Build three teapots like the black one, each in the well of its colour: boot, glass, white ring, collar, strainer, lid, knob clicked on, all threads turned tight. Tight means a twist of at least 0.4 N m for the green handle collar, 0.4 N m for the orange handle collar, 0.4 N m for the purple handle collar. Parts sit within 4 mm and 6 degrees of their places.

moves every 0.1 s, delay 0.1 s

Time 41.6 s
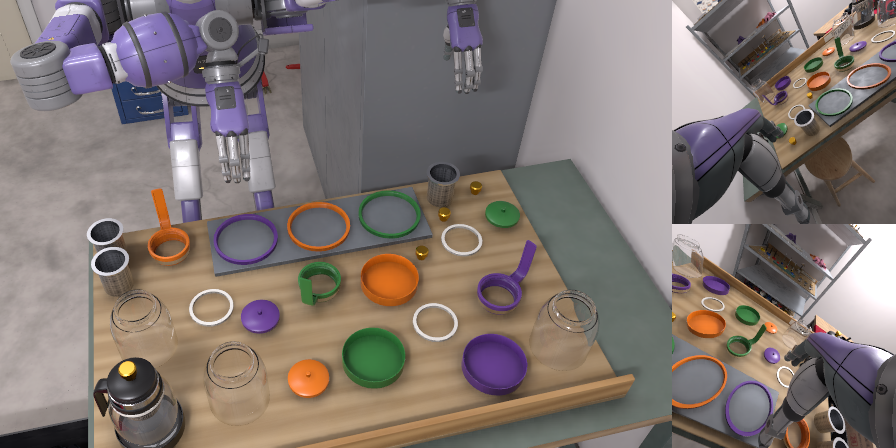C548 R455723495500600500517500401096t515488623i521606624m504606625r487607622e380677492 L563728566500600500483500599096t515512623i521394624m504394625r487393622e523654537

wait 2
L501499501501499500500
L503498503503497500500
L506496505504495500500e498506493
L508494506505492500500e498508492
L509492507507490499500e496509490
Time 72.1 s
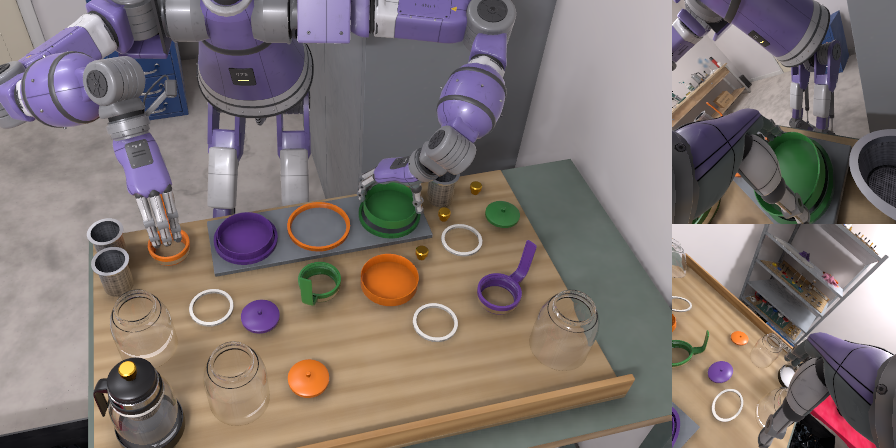C548 R429712448500600500539500408096t515488623i521606624m504606625r487607622e357693501 L529764506498600502589503455096t515513622i522393624m504393625r488397622e574693555

L499508500501500498500
L499508501
L500508500
L500506500
hold
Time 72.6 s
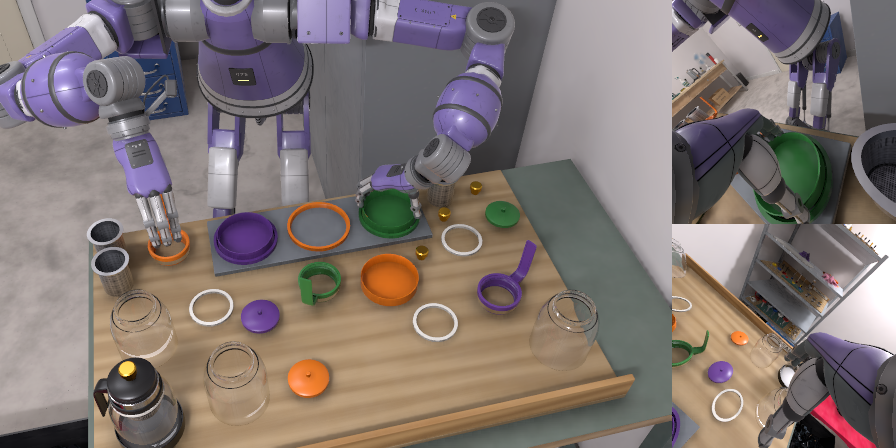C548 R429712448500600500539500408096t515488623i521606624m504606625r487607622e357693501 L528768506500600504589502455096t515513622i522394624m504393625r488397622e573697553

L500503500
L500503500501500501500
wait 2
Lt498493501i499507502m500505501r501503501
Lt499500500i500501500m500500501r500500501
Lt500501500i500499499m500499499r500499500
Lt500501500i500498499m500499499r500499500
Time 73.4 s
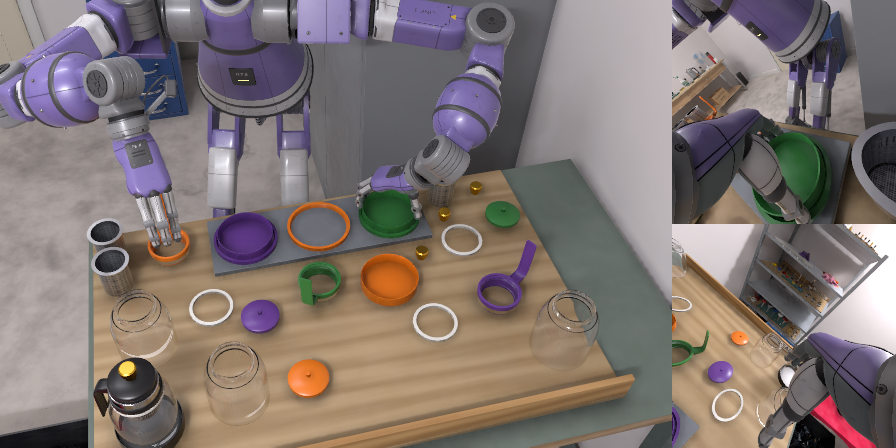C548 R429712448500600500539500408096t515488623i521606624m504606625r487607622e357693501 L528769506501600504589501455096t515515622i522393623m504392625r488396622e573697553

Lt501500500i500498499m500498498r500498500
Lt500501499i500497498m500497498r500497499
Lt500507496i500492495m500492495r500491495
Lt499510494i499490493m500491494r500490494
Lt499506496i499493496m500495497r500491495
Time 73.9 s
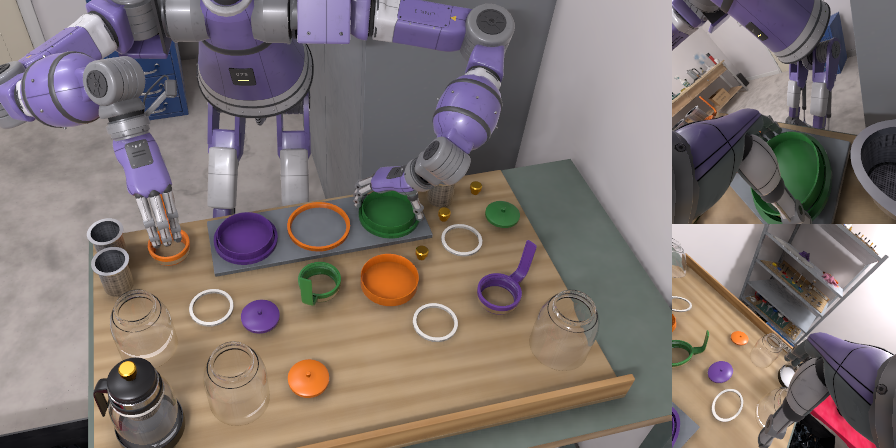C548 R429712448500600500539500408096t515488623i521606624m504606625r487607622e357693501 L528769506500600505589502455096t515521619i522386619m504385621r487388619e573697553

Lt500501498i500498499
L500494499t501499500i500502501
L500484499
L500478491500496500500i500501501
L499478477500489500500
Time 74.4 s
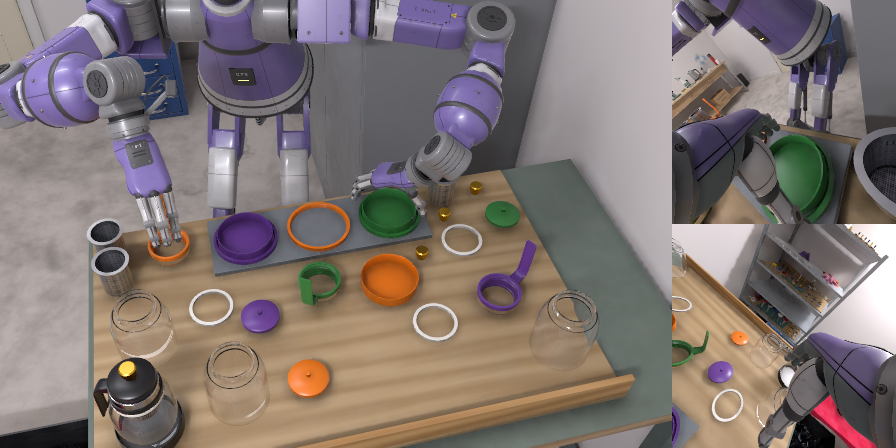C548 R429712448500600500539500408096t515488623i521606624m504606625r487607622e357693501 L528765506500600505590502456096t515524616i521383617m504382619r487382615e573696553

L498483463499483501500
L498491455499479501500
L497496451499476501500
L497498449498475500500
L497500452498477500500e492515480
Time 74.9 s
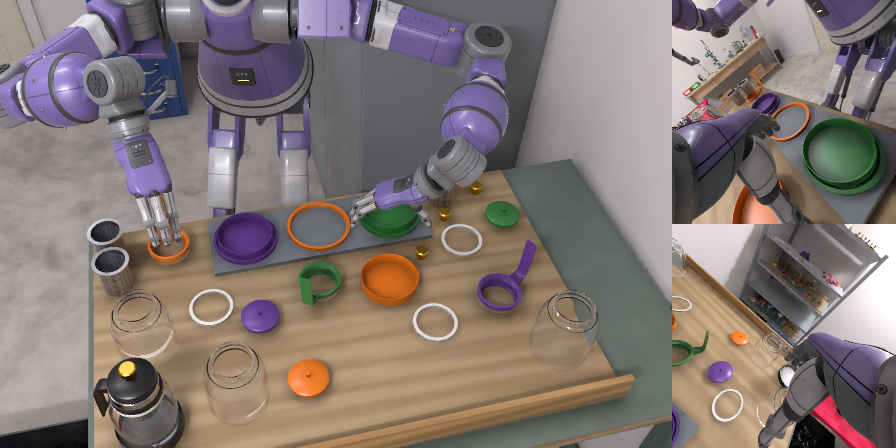C548 R429712448500600500539500408096t515488623i521606624m504606625r487607622e357693501 L527758486497600503599503486096t515524616i521383618m504382619r487382615e571704547

L497502453498478500500
L498507462499483500500
L499515476499489500500
L500515488499494499500
L500508496499497499500
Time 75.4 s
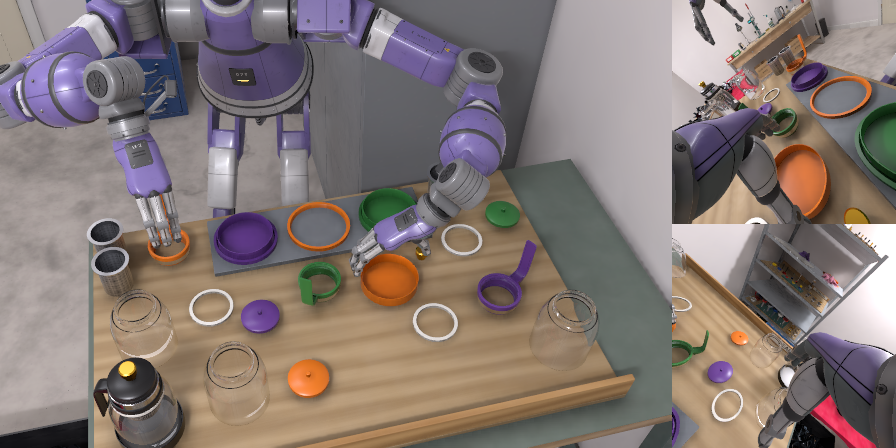C548 R429712448500600500539500408096t515488623i521606624m504606625r487607622e357693501 L525761464496600501598504521096t515524616i521383618m504382619r487382615e566712537

hold
hold
L500511500499501500500
L500521500
L500522500499500500500
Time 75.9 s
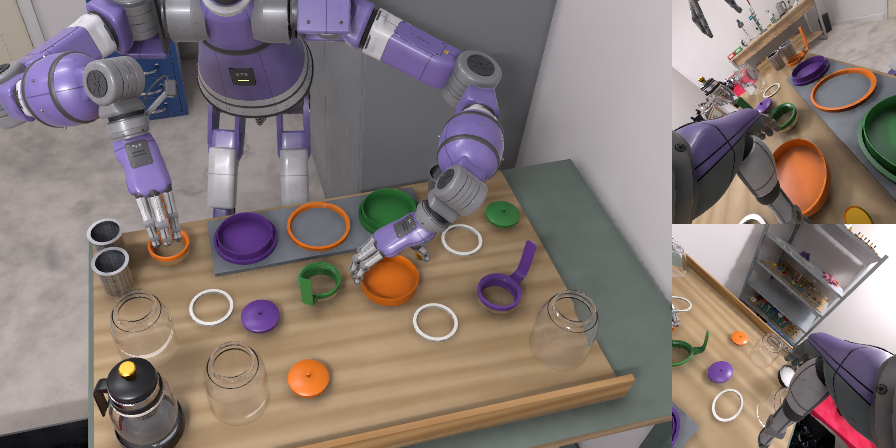C548 R429712448500600500539500408096t515488623i521606624m504606625r487607622e357693501 L525766463497600499597503523096t515524616i521383618m504382619r487382615e566713537

L500517500
L500509500
hold
L500500500
hold
Lt500498501i500503502m500503502r500504502
Lt500495503i500506504m500506504r500506504
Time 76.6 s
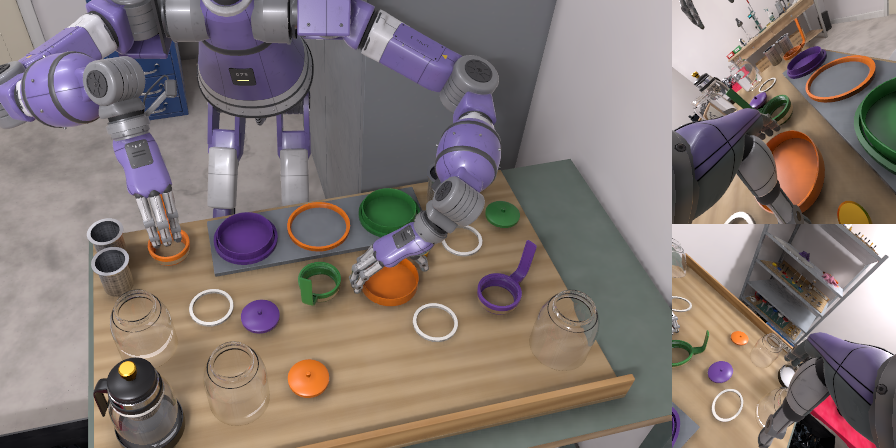C548 R429712448500600500539500408096t515488623i521606624m504606625r487607622e357693501 L525772463497600499597503523096t515524617i521383618m504382619r487382615e565716537

Lr500506503
Li500506504m500506503r500505503
Lt500498501i500507503m500506503r500505503
Li500507503m500506502r500505502
Lt500496502i500502500m500505501r500506501
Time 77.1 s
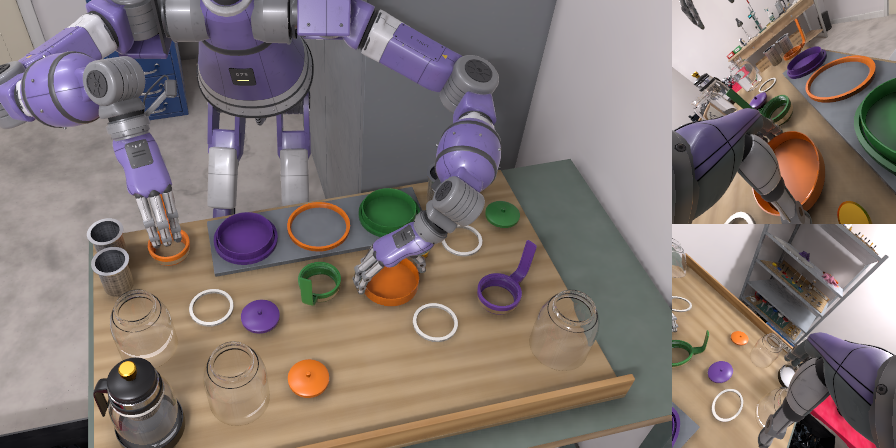C548 R429712448500600500539500408096t515488623i521606624m504606625r487607622e357693501 L525772463497600499597503523096t515518620i521392623m504392624r488391621e565716537

Lt500495503i500499500m500505501r500505501
Lt500497501i500501501m501500500r500504500
Lt500490502i500506502m500502500r500502500
Lt500482504i499511503m500505501
Lt500481504i499511503m500507501r500504501
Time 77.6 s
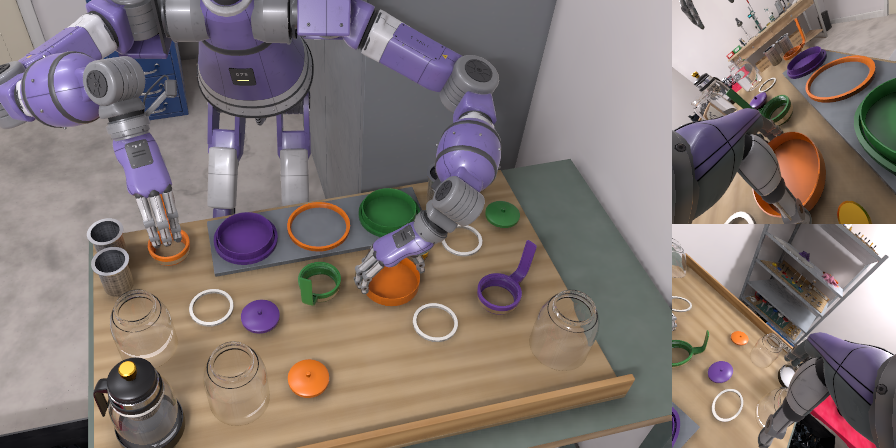C548 R429712448500600500539500408096t515488623i521606624m504606625r487607622e357693501 L526772463497600499597503523096t516515621i521393624m504393625r488397621e565716537

L499498500i499513504m500509502r500506501
L499489501500501500500
L496479503t498483503
L485477515500504500500
L473480527500508500500
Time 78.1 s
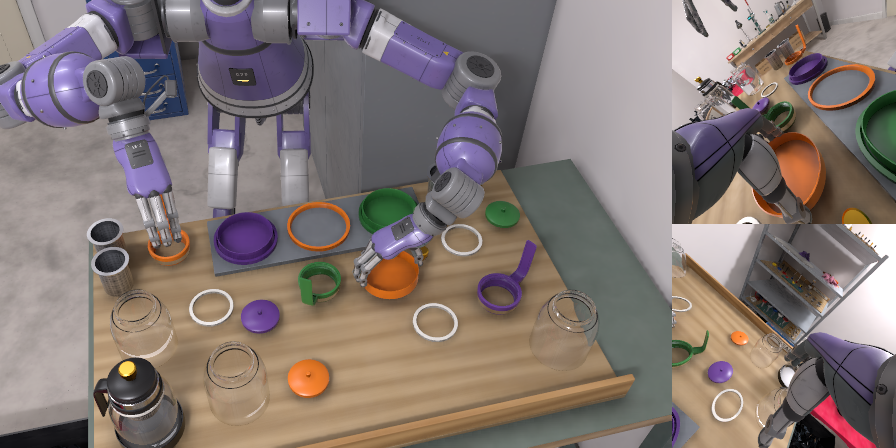C548 R429712448500600500539500408096t515488623i521606624m504606625r487607622e357693501 L524766465497600498598503522096t516515622i521394624m503394625r487398621e566714538

L466486534500510500500
L462491537501511501500
L463495537501511501500t497483503i500512503r501505501e504492506
L462495538500512500500
L464496536500511500500
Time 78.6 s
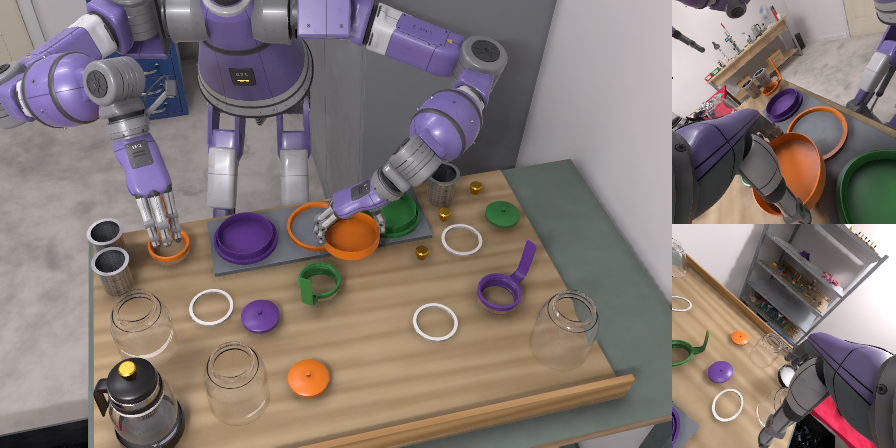C548 R429712448500600500539500408096t515488623i521606624m504606625r487607622e357693501 L505760484497600499600503502096t516515621i521394624m503394625r487398621e569709543

L466500534501510501500
L475508525501507501500
L484514515500504501500
L493510506
hold
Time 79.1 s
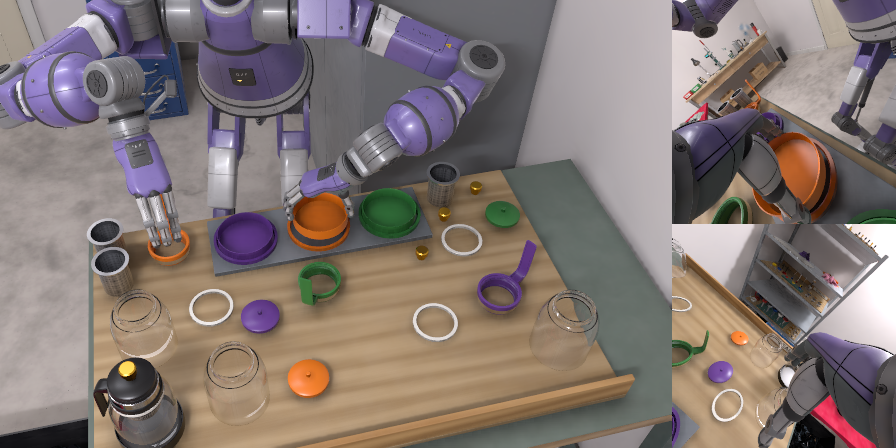C548 R429712448500600500539500408096t515488623i521606624m504606625r487607622e357693501 L491763497496600500599504488096t516515621i521394624m503394625r487398621e569711543

Lt496483503m501507501
L500500500
L500501500
L499506499502500500500
L498510499503500500500
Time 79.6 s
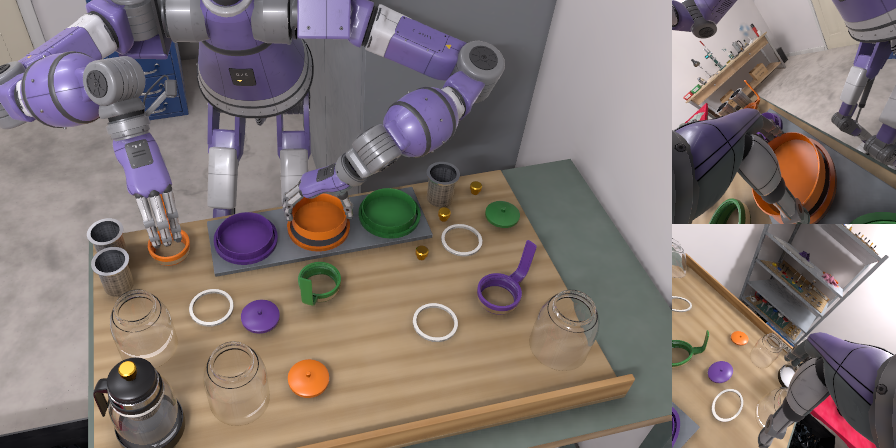C548 R429712448500600500539500408096t515488623i521606624m504606625r487607622e357693501 L491764497496600500599504488096t514515621i522394624m504394625r487398621e568712543

L499510499
L500508500501500500500t499483503i499511503
L500508500
L500507500
L500504500
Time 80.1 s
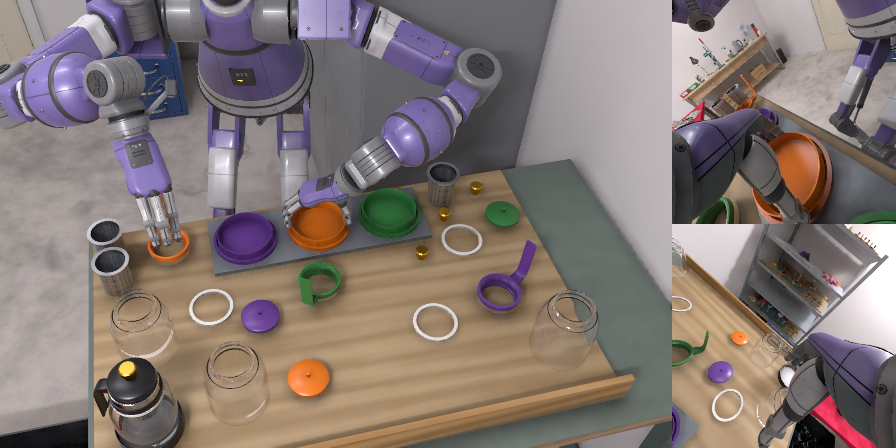C548 R429712448500600500539500408096t515488623i521606624m504606625r487607622e357693501 L490769497496600503599504488096t515514621i522394624m504394625r487398621e567715542

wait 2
Lt500492502i499506502m500504501r501503501
Lt500500501i500501500m500500501r500500501
Lt500501499i500499499m500499499r500499500
Lt500500499i500498499m500498499r500498500
Lt500500498i500498498m500498498r500498500
L500501500t500502498i500497498m500497498r500497500
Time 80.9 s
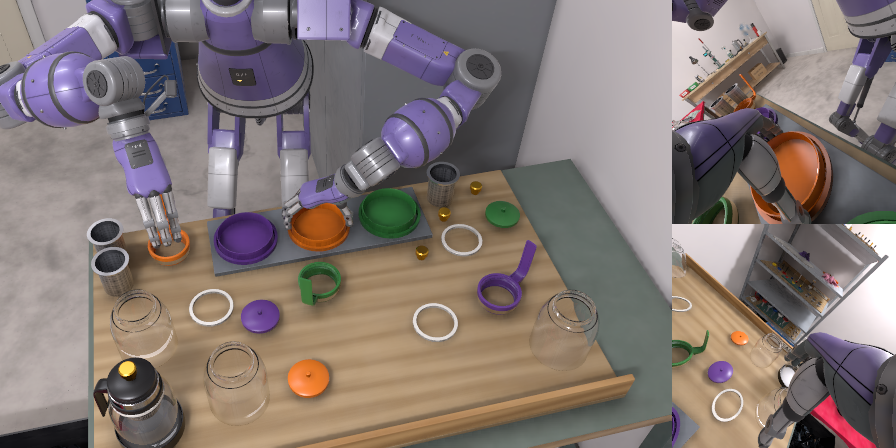C548 R429712448500600500539500408096t515488623i521606624m504606625r487607622e357693501 L490770497496600503599504488096t515517620i522391623m504392625r488395622e567715542

Lt500507496i500492495m500491494r500490495
Lt498506498m500492495r500489494
Lt500503499r500491494
hold
L500494500r500498499
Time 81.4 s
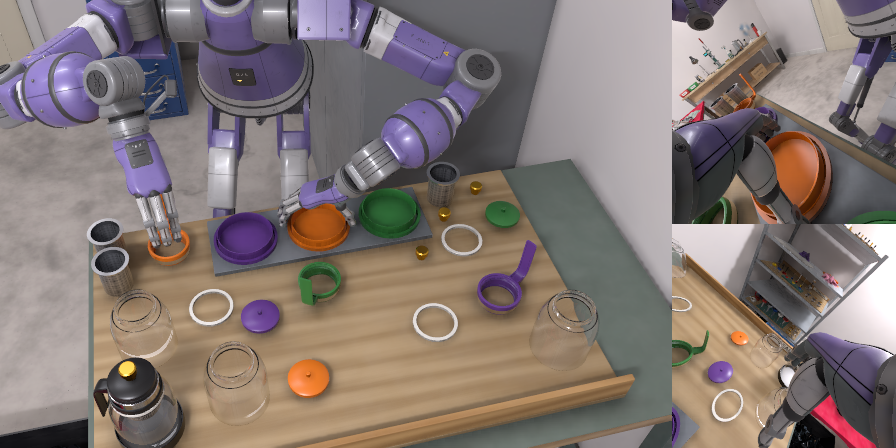C548 R429712448500600500539500408096t515488623i521606624m504606625r487607622e357693501 L490770497496600503599504488096t514523617i522384618m504383619r487383615e567715542

L500484500
L500477500i499500500
L500476500
L500481500
hold
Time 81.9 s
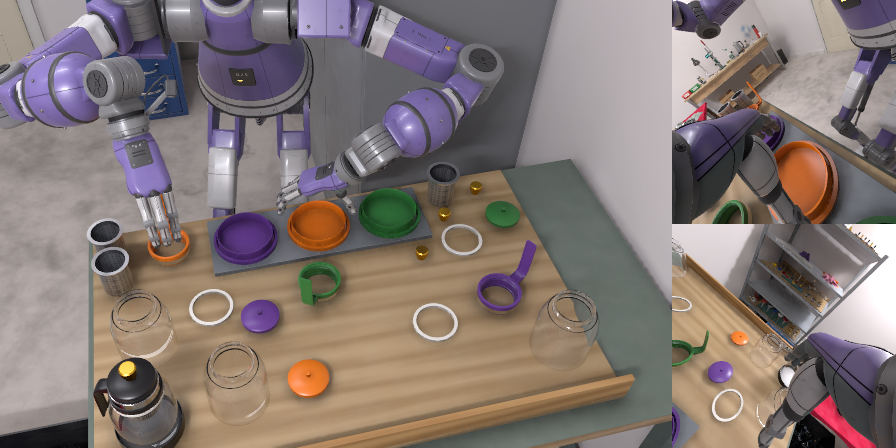C548 R429712448500600500539500408096t515488623i521606624m504606625r487607622e357693501 L490760497496600503599504489096t515523617i521383617m504383619r487382615e568712541

L500498500
L500500500
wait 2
Lt500498501i501503502m501502501r500509503
Lt500494504i502507505m501505504r500536502
Lt501491505i503510506m502509505r501571477
Lt500491504m502509505r502562456
